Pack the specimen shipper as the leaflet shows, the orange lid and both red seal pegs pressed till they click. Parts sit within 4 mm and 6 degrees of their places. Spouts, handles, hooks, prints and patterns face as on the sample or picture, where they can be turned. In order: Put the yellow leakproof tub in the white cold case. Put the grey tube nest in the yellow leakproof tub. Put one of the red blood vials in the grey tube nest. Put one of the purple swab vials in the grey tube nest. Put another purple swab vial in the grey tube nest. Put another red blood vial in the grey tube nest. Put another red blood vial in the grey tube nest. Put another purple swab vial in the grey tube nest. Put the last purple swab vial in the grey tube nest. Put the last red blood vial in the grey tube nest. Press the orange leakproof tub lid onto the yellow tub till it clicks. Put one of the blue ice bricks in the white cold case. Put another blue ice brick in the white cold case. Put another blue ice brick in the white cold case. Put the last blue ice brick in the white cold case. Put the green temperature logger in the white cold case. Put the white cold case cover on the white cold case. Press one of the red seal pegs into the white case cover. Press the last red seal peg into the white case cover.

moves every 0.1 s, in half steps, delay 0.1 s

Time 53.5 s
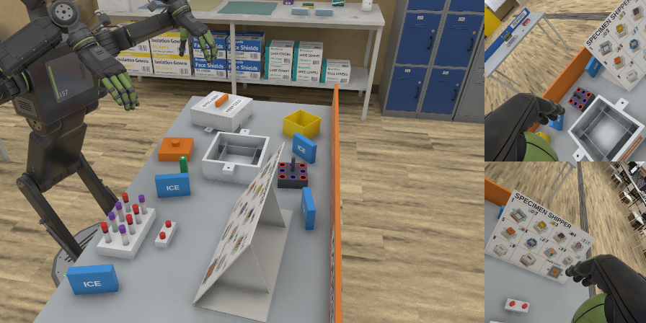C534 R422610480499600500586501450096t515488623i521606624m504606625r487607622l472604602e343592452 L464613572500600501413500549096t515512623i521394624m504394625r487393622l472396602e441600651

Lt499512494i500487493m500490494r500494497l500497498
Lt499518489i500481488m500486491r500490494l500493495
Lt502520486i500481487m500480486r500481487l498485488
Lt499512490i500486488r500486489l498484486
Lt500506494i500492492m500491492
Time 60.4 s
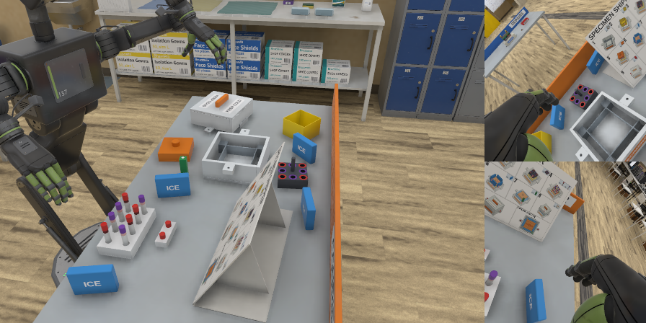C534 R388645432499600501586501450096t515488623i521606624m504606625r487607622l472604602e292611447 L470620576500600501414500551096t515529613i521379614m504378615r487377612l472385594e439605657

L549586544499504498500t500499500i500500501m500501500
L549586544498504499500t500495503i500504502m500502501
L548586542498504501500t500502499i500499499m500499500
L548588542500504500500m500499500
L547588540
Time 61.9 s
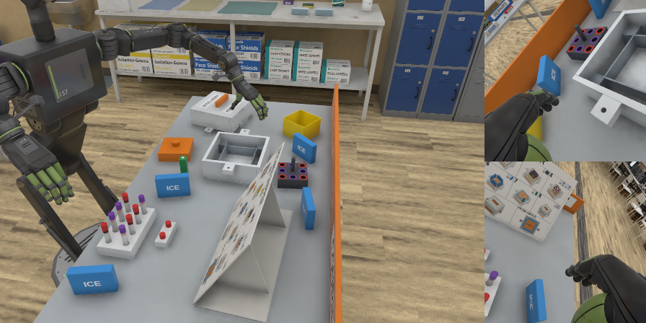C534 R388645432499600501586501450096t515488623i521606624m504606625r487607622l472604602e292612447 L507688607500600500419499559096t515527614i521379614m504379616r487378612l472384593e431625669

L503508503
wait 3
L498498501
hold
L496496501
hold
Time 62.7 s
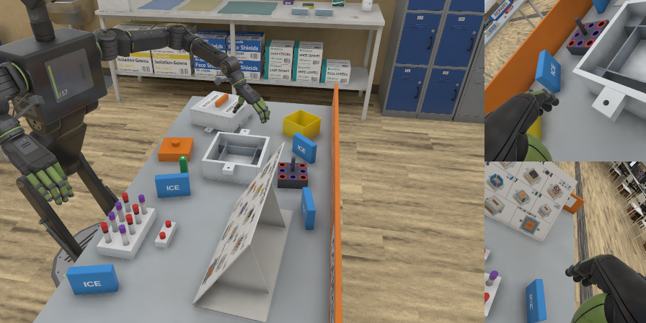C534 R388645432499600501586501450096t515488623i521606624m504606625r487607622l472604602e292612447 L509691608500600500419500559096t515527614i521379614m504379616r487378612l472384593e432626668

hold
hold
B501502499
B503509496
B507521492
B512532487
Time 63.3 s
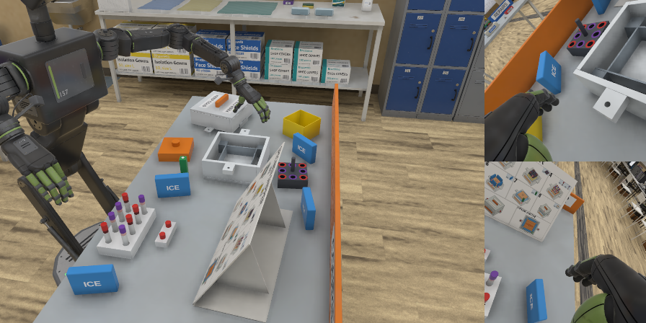C534 R388645432500600501586501449096t515488623i521606624m504606625r487607622l472604602e293612448 L510690608501600501420500560096t515527614i521379614m504379616r487378612l472384593e433626669

R508494512498500501500 B516542483
B518550480
B520556478
B522558477
B522558477
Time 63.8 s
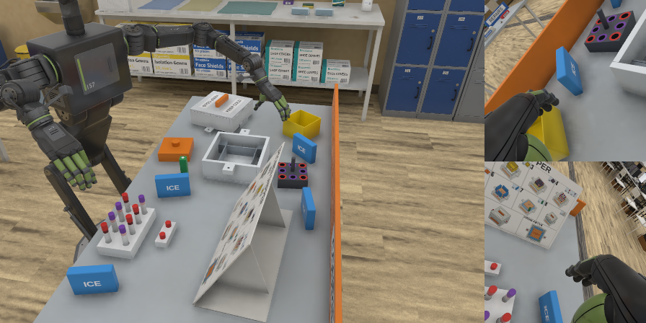C534 R400645447499600501582501443096t515488623i521606624m504606625r487607622l472604602e304611467 L534691613500600500424500565096t515527614i521379614m504379616r487378612l472384593e458626678

B521557477
B520554478
B517546481
B514539484
B510529488
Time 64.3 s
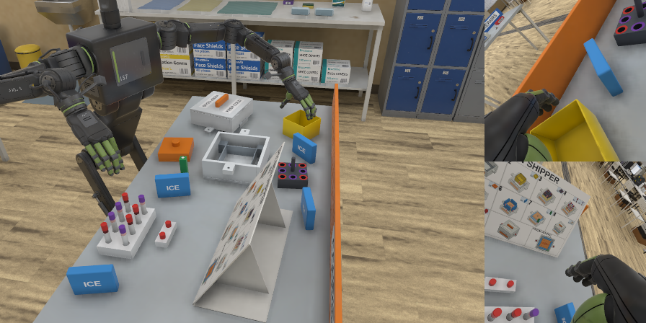C534 R414645462499600501577501437096t515488623i521606624m504606625r487607622l472604602e319612489 L560692617500600500430500571096t515527614i521379614m504379616r487378612l472384593e490626687

B506518493
hold
hold
hold
hold
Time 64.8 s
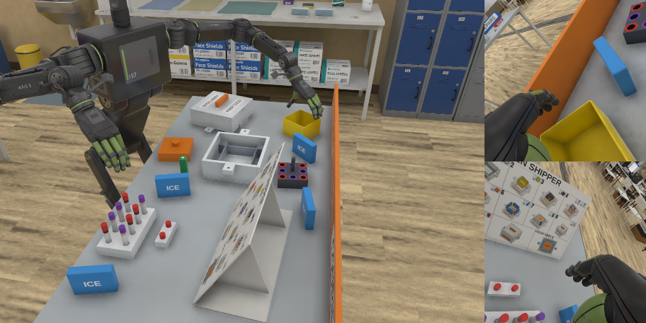C534 R416645464500600501576501435096t515488623i521606624m504606625r487607622l472604602e323612496 L565691617500600500431500572096t515527614i521379614m504379616r487378612l472384593e500626689

hold
hold
L501500502
hold
hold
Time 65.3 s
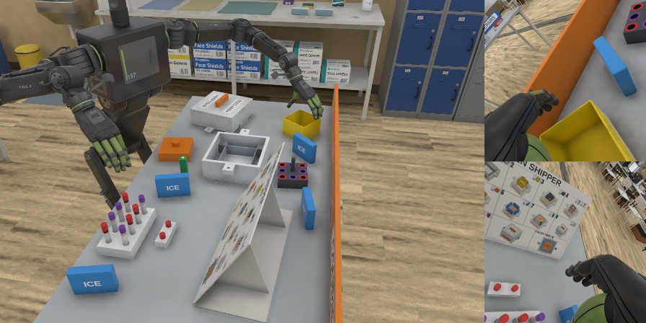C534 R416645464499600501576501435096t515488623i521606624m504606625r487607622l472604602e324612495 L565691617500600500431500572096t515527614i521379614m504379616r487378612l472384593e500626689

hold
L498498499
L499500496
L498500494500502500500
L498500494
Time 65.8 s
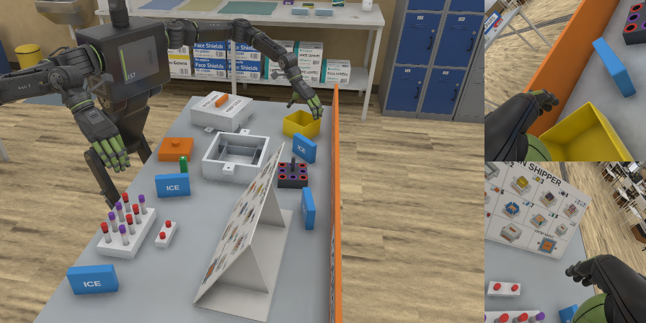C534 R416645464500600501576501435096t515488623i521606624m504606625r487607622l472604602e324612496 L565691616500600500431500572096t515527614i521379614m504379616r487378612l472384593e500626689

L499498496
hold
hold
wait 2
L497504505
L498512509
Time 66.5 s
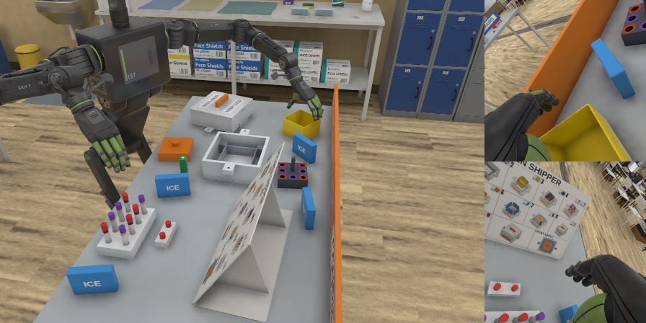C534 R416645464500600501576501435096t515488623i521606624m504606625r487607622l472604602e324612496 L565692615500600500432500573096t515527614i521379614m504379616r487378612l472384593e500626688

L498522509
L498528509
L499526504
L499518502t500497502i500505504m500506504r500507505l500506505
L498510501t500488507i500511508m500512508r500513508l500511509
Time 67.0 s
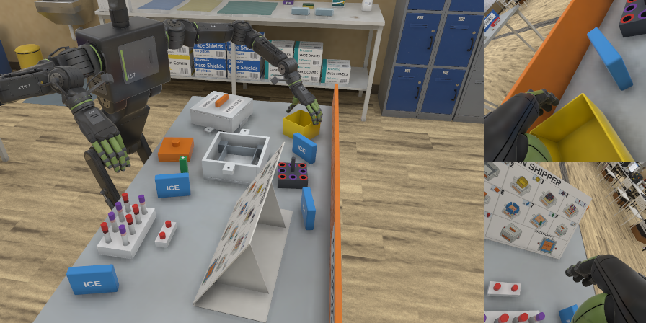C534 R416645464500600501576501435096t515488623i521606624m504606625r487607622l472604602e324612496 L565698617500600500432500573096t515527614i521379614m504379616r487378613l472384594e500628688

L498506501t500488507i500512508m500512508r500513508l500511508
Li500514507m500512505r500513505l500508505
L496500501501500502500t500497502i500505502m500500499r500501500l500502501
Lt500495500i500507502m500500498r500501500
Lt500485503i500509502m500501499r500499500
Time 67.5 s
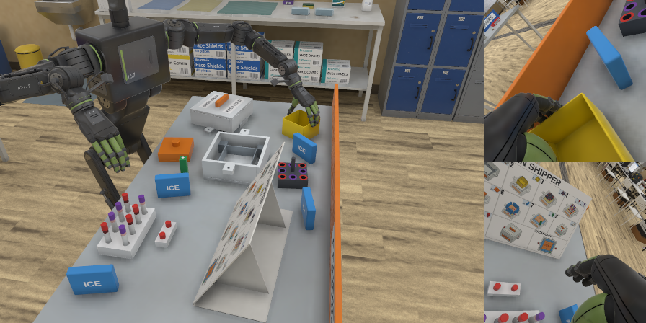C534 R416645464500600501576501435096t515488623i521606624m504606625r487607622l472604602e324612496 L565699617500600500431500573096t515521619i521389622m504390623r487391620l472397603e500628687

Lt500483504i500512504m500505501
Li500514505m500508503r500502501l500501501
Lt498485504i500516506r501504501l500502501
Lr501505501
hold
L498494501r500503501
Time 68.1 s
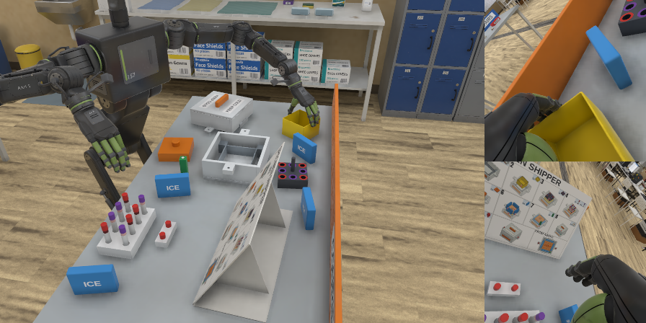C534 R416645464500600501576501435096t515488623i521606624m504606625r487607622l472604602e324612495 L565699617500600500431500573096t516517620i521388621m504390624r488390620l472398603e500628687

L498482501
L500458500
L498436499
L481420487500508500500
L462418472500516500500
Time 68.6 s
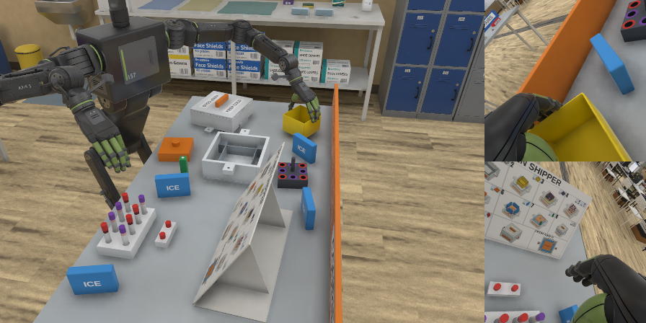C534 R416645464499600501576501435096t515488623i521606624m504606625r487607622l472604602e324612496 L565692616500600501432499573096t516517621i521388621m504390624r488390620l472398603e500626689

L444428452500524500500
L429448438500530500500t497485503
L419464430498534501500e509490487
L416476429498534501500
L414482428498534501500
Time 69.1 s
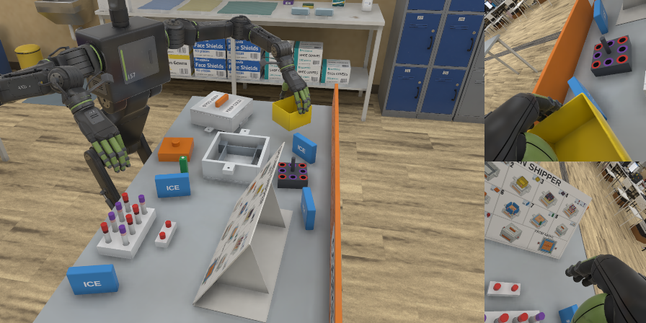C534 R416645464500600501576501435096t515488623i521606624m504606625r487607622l472604602e324612496 L550676603500600500450500586096t515517621i521388621m504390624r487390620l472398603e500623689

L414486428499536502500
L414488430499536502500
L414488430499534502500
L414488430498534501500e519500453
L416488429498536501500
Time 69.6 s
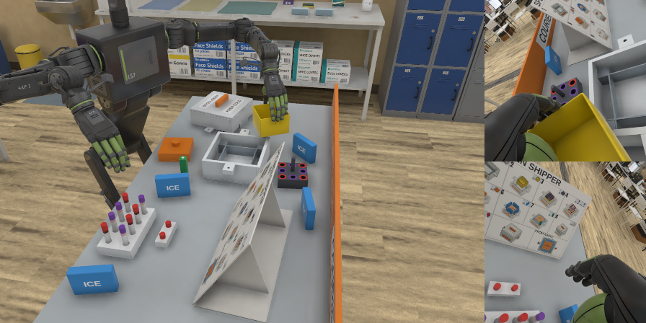C534 R416645464500600501576501435096t515488623i521606624m504606625r487607622l472604602e324612496 L527673583499600500480500598096t515517621i521388621m504390624r487390620l472398603e504624680

L416492427498536501500
L417498431499534502500
L419510432499534502500
L428524440498530501500e510514428
L445540456500522500500
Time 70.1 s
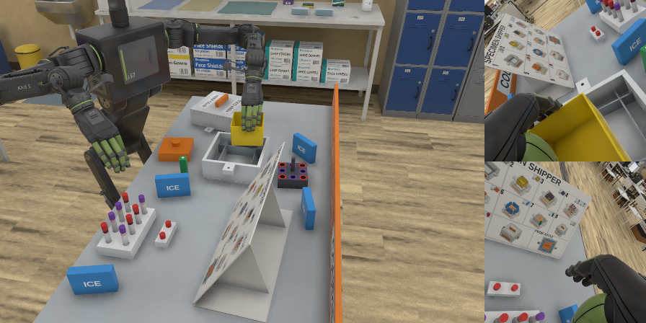C534 R416645464500600501576501435096t515488623i521606624m504606625r487607622l472604602e324611496 L505673564498600500513501599096t515517621i521388621m504390624r487390620l472398603e509626663

L467544474498514501500
L483536491
L494524500498502501500
hold
L501502504
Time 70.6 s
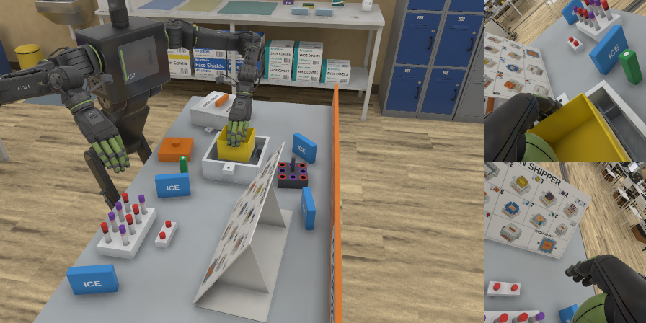C534 R416645464500600501576501435096t515488623i521606624m504606625r487607622l472604602e324612496 L497683557497600500525501597096t515517621i521388621m504390624r487390620l472398603e509631655

Lt497486502m501508501r501504501
hold
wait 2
L501496504i498518506
hold
L501496504
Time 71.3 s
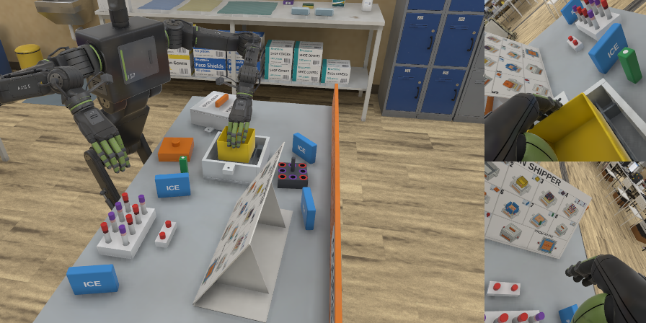C534 R416645464500600501576501435096t515488623i521606624m504606625r487607622l472604602e324612496 L497683557497600500525501597096t515516621i521387621m504390623r488389620l472398603e509631655

hold
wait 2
L501500502
L501502502501498502500
L501502502501498504500
L501502502499498504500t498488503i499518506
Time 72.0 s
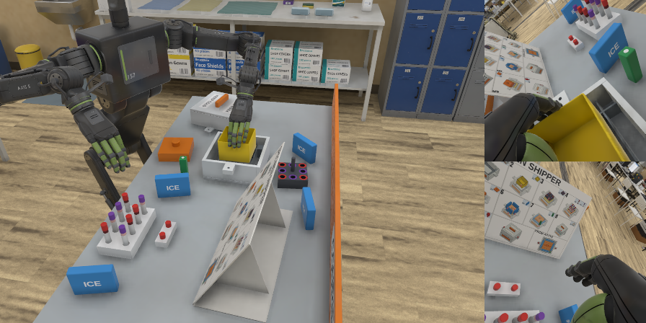C534 R416645464500600501576501435096t515488623i521606624m504606625r487607622l472604602e324612496 L497684557497600500524501597096t515516621i521387621m504390624r488390620l472398603e509631655

L501508502
L501512504
L501514502
L501512502
L499506502
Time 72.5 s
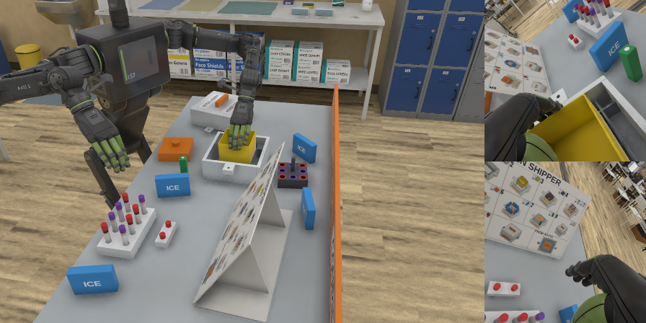C534 R416645464500600501576501435096t515488623i521606624m504606625r487607622l472604602e324612496 L498687557495600499523502597096t514518620i521389622m504391624r488390620l472398603e509633655

Lt499485503i499516505r499503501
hold
L501500504501500502500
hold
L499500502
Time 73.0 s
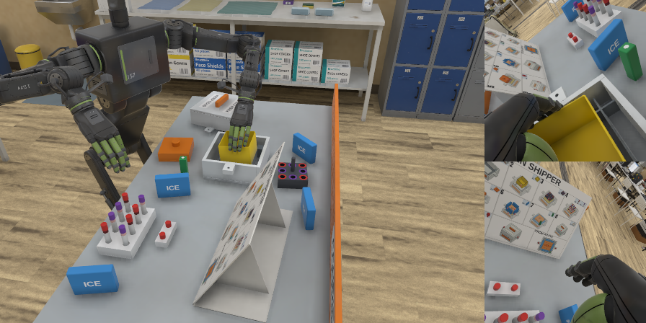C534 R416645464500600501576501435096t515488623i521606624m504606625r487607622l472604602e324612496 L498687557495600500523501597096t515517621i521388622m504390623r488390620l472398603e509633655

hold
L499504502501500502500
L501510502500500506500
L502522501501500510500
L502532501503500511500t497487502i498516505r500504501l499502501
L505538503505500511500
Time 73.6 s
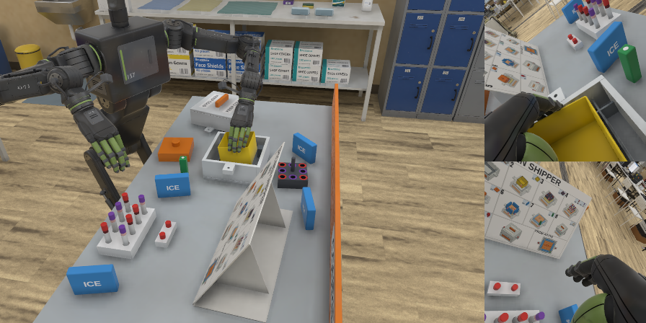C534 R415645464500600501576501435096t515488623i521606624m504606625r487607622l472604602e324612496 L497688557492600499524503597096t517516621i522388622m504390623r487390620l474396602e509634654

L506544505507500510500t499484503i499516505m500508502r500503501l497503503
L509544503
L513536502r499502501l496501501
L514528504t494484503l496501501
L512528505
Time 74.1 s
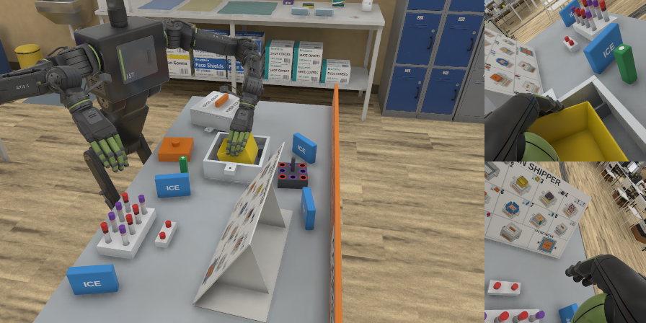C534 R415645464500600501576501435096t515488623i521606624m504606625r487607622l472604602e324611495 L496692556488599498525505597096t522517621i523390622m504391624r489390620l475389597e508638653

hold
Lm500507501l498501501
hold
hold
Ll498501501
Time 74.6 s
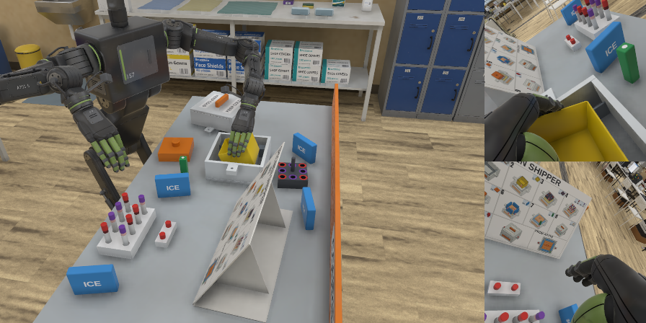C534 R415645464500600501576501435096t515488623i521606624m504606625r487607622l472604602e324611495 L497693556487599499524504597096t522516620i522389622m504391624r488389619l474386595e508638653

hold
hold
hold
hold
hold
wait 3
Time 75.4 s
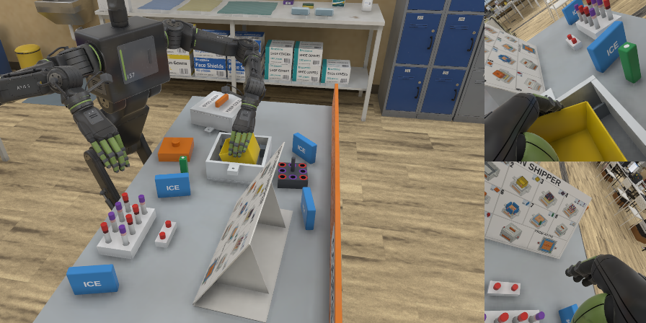C534 R415645464500600501576501435096t515488623i521606624m504606625r487607622l472604602e324611495 L498693556487599499523504597096t521517620i522389622m503391624r488389619l473386595e508638653

hold
hold
hold
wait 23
L498518507
L498510507
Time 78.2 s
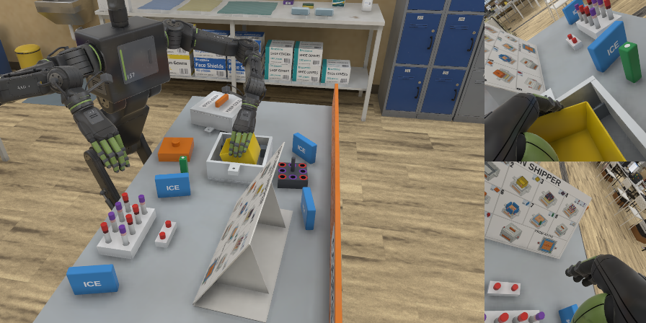C534 R416645464500600501576501435096t515488623i521606624m504606625r487607622l472604602e324611495 L498693556486599499523504597096t520517620i522389622m503391624r487389619l473386595e508638653

L498496507
L498480507e504484499
L497460505e506474498
L497448505e506474498
L499456502t499484504i499515505r500503501e504482499
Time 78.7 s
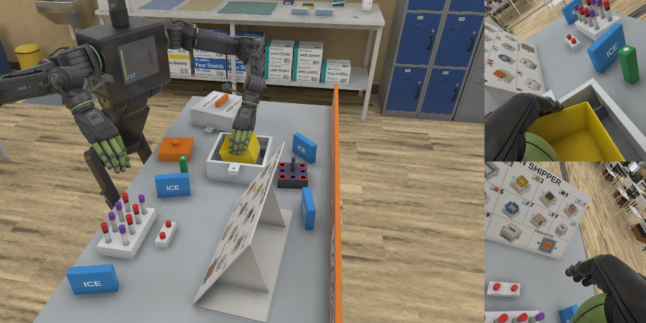C534 R416645464499600501576501435096t515488623i521606624m504606625r487607622l472604602e324611496 L498689557486599502524502597096t518516620i521389622m503391624r487389619l472387596e509635653

L499472502e503488495
L499486502
hold
hold
hold
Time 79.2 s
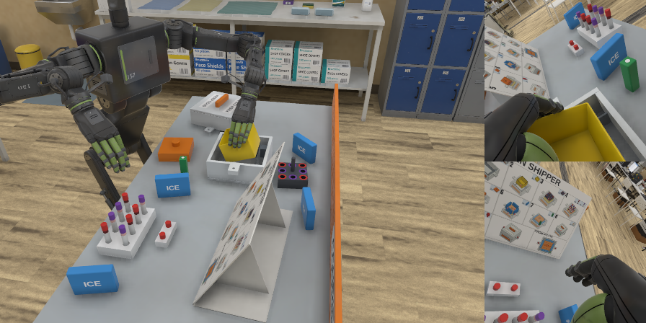C534 R416645464500600501576501435096t515488623i521606624m504606625r487607622l472604602e324612496 L497683557486599502524502597096t519517620i521390622m503391624r487390620l472387596e509632653

L501488502
L501478504
L503462510501500502500
L506452519t500484503i499506501m501509501
L518448540500500506500t500481504i499502501m501514503r501504501l500501501
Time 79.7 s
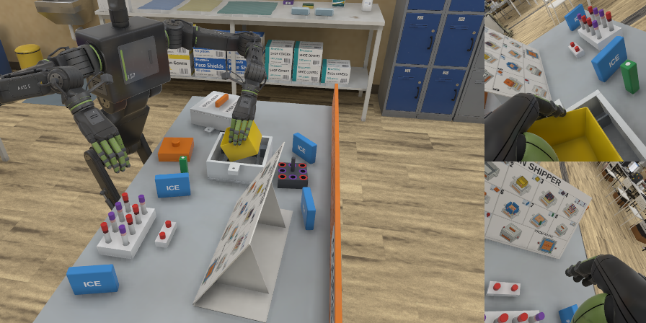C534 R416645464500600501576501435096t515488623i521606624m504606625r487607622l472604602e324612496 L498679557485599502524501597096t519515621i521400626m502389624r487389619l472387596e509630654

L530454566501498510500
L538468587500498513500
L544484598500500515500t497482503i499504501m502515502
L545498603502500514500e482494572
L544504599502500514500e480492566
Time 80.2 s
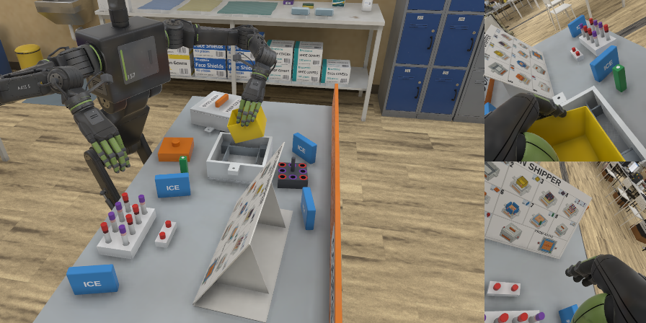C534 R416645464500600501576501435096t515488623i521606624m504606625r487607622l472604602e324612496 L505669575476597502522503597096t521514622i521399626m502389624r487389619l472388597e508628669

L546506599503500516500
L545510601503500516500t495483503i499504501m503516502r501505502l500501501
L544512599502500514500
L544518598502500514500
L543528594502500514500i499503501r501507502l499509506
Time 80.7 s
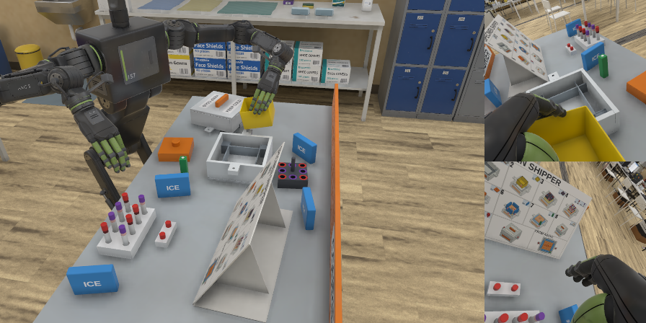C534 R416645464500600501576501435096t515488623i521606624m504606625r487607622l472604602e324612496 L517671602463593503522505598096t520514622i521399626m502389624r487389619l472388597e502627685

L539542589502500514500
L531558570501500510500
L522572552502498506500t494483503r502506502l500501500e502516493
L510572526501500504500e502516487
L502562508t492482502i499502500l500501501
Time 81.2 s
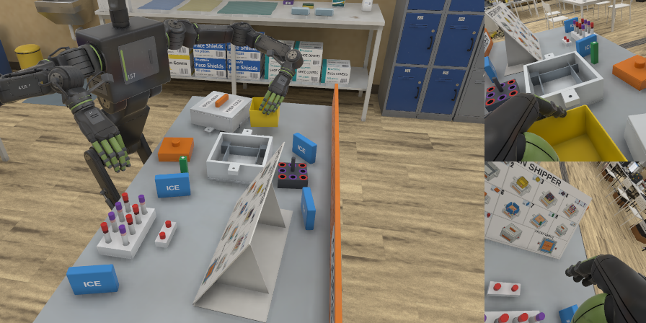C534 R416645464500600501576501435096t515488623i521606624m504606625r487607622l472604602e324612496 L526685622453588504520507598096t522514622i521399626m502389624r486390620l471391599e500630688

L498544501
L496524501t492483502m503517502r502508502
L496508501t491488501i499501500m503513502l500505504
Lt491490501l500507505
Li499500500l500506504
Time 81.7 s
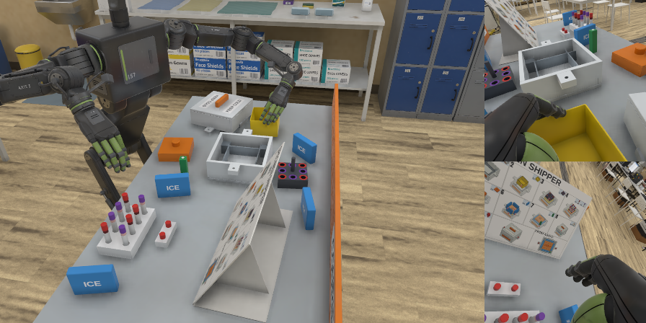C534 R416645464500600501576501435096t515488623i521606624m504606625r487607622l472604602e324612496 L527695623452588504521507598096t521513622i521398625m502388624r486389619l472389598e500634685

Lt491491501r503507502
Lt491488501m504517502r503508502
Lt491484502i499501500l499505503
L498498499t492483502m503517502
Lm503517502
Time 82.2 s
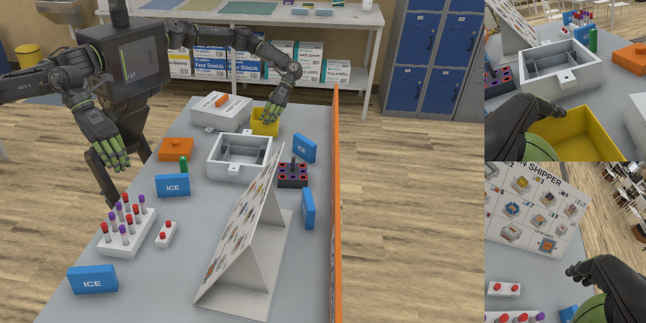C534 R416645464500600501576501435096t515488623i521606624m504606625r487607622l472604602e324612496 L527695623452588504521507598096t520514622i521399626m503389624r487389620l472391599e500634685

Ll498503502
L498496501
hold
hold
L499496502
L499496504498500499500t491482502r502508503l498502501
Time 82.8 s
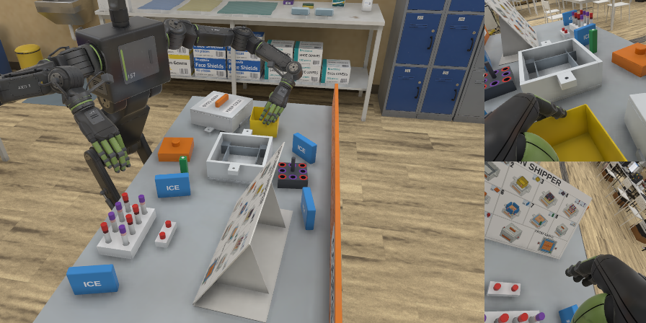C534 R416645464500600501576501435096t515488623i521606624m504606625r487607622l472604602e324612496 L526695623452588504521507598096t520514622i522400626m502389625r487390620l472392600e500634685

L500494506494500500500
L500492508490500503500m504518502r503509503l498501501
L500494506492500502500r503512503
L499496504496500501500t491486502m504514502
L499496502t491487501i499500500r502511503
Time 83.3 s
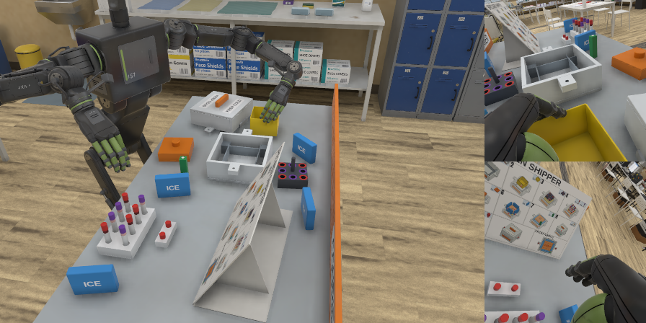C534 R416645464500600501576501435096t515488623i521606624m504606625r487607622l472604602e324612496 L527694624452588499521512597096t520514622i522399626m503389624r487389620l471391599e500634686

Lt491487501
Lt492486501m503518502l499502501
Lt493487501m504514502r502509503
L498498501t493483502i498501500m503519502r502512503
L498504501
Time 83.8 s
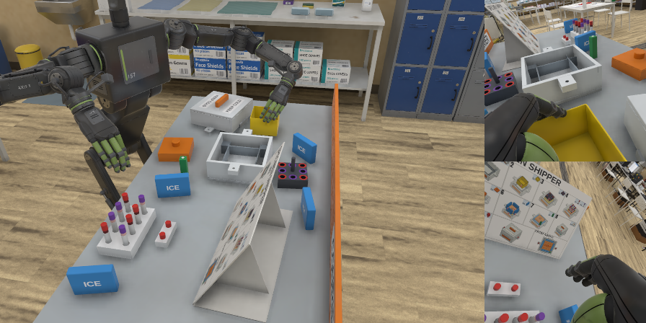C534 R416645464500600501576501435096t515488623i521606624m504606625r487607622l472604602e324612496 L527694624451587499521512597096t519513622i522399626m503389625r487389620l472392600e500634686

L498510501r502513503
L498514501r502511503
L498514501
hold
hold
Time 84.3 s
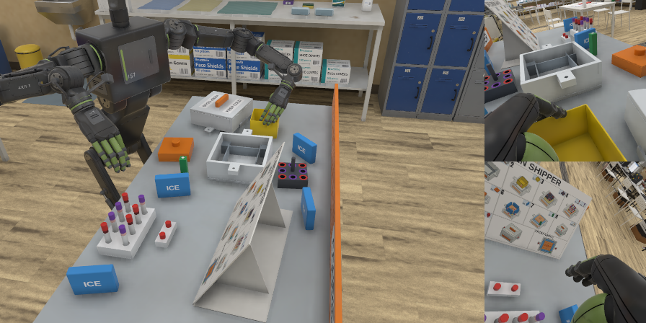C534 R416645464500600501576501435096t515488623i521606624m504606625r487607622l472604602e324612496 L527698624451587499521512597096t520514622i522400626m503389625r487390620l472392600e500635685

hold
L498500501t496491502i499500500m502509502r501506502l499500500
Lt500499500i500499500m500500501r500500501l500499500
Lt500502499i500498500m500498499r500498499l500498499
L498498501t499504497i500496498m500496497r500496497l500498498
L498490501t498507496i500482491m501492493r500492493l500491493
L498482501t497513492i499479488m501490491r501491493l499491492
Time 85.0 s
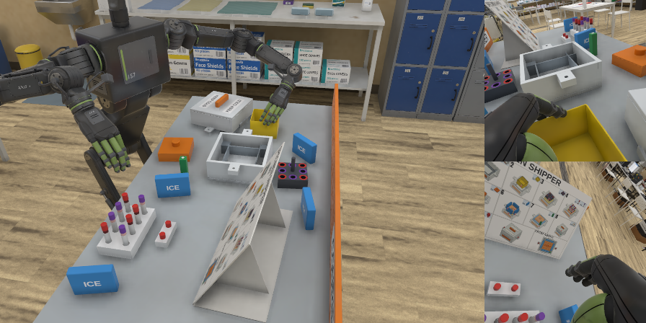C534 R416645464500600501576501435096t515488623i521606624m504606625r487607622l472604602e324611496 L527697624451587499521513597096t520518620i522399626m502386623r487386618l473391599e500635685

L496470501500498492500t495508495i499480488m501494494l499492493
L494464502500498485500t497502498i500492494m501499498r500498499l499497497
L494468502501496477500t498500499i500499498m501500499r500499499l499497498
L494480500502496470500
L492490500501496468500
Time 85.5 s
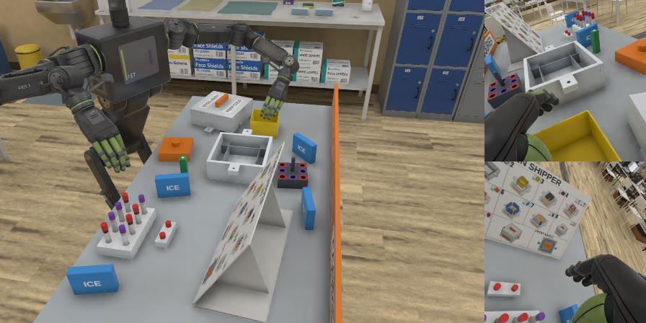C534 R416645464500600501576501435096t515488623i521606624m504606625r487607622l472604602e324612496 L526691624463593499520509598096t516525615i521379615m504379616r487378612l472383592e498631691

L492496500500496466500
L492498502500494466500m500500501
L492500502501496468500
L492502500501496475500
L494500500501498481500
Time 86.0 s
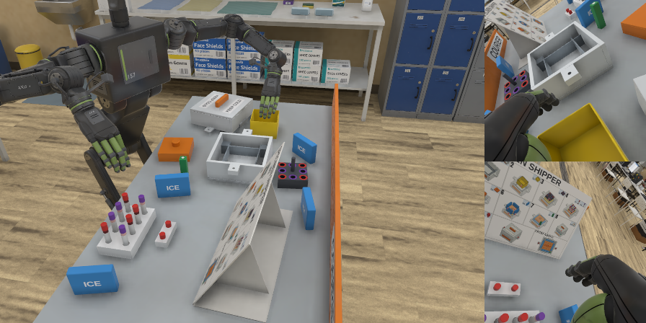C534 R416645464500600501576501435096t515488623i521606624m504606625r487607622l472604602e324611496 L526691624492600499518502598096t514527614i521380614m504378616r488378612l471382591e491624701

L496500501500498487500
L496498501500498492500
hold
hold
hold
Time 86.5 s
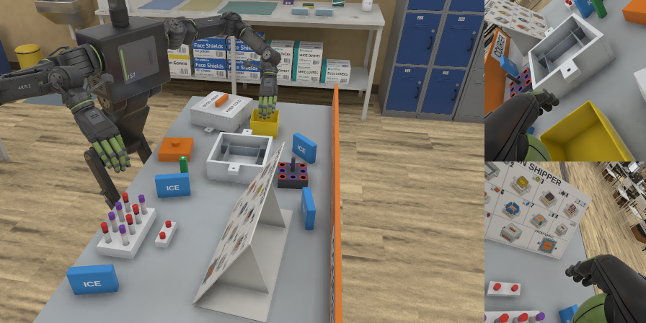C534 R416645464500600501576501435096t515488623i521606624m504606625r487607622l472604602e324611495 L526691624501600499516501599096t514527614i521380614m504378616r488378612l471382591e489622704

L498506501502500499500
L500514500
L500524500
L498528501
L498526501
L498518501t501498502i500504503m500507504r500506504l501504504
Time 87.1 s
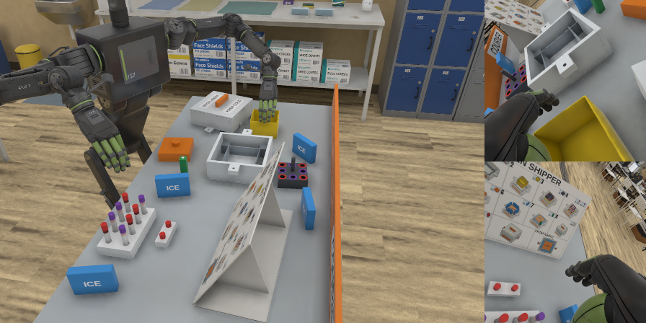C534 R416645464500600501576501435096t515488623i521606624m504606625r487607622l472604602e324611495 L526696624501600500516500599096t514527614i521380614m504378616r488378612l471382591e490624703

L498510501t501488507i500510507m500513508r500512508l501510508
L498506501i500511507m500513507l500511509
Lt501491505i500512507m500512505r500511506l500511508
Lt501499501i500504502m499500500r500505503l500505504
Lt500498499i500503500m500501499r500501500
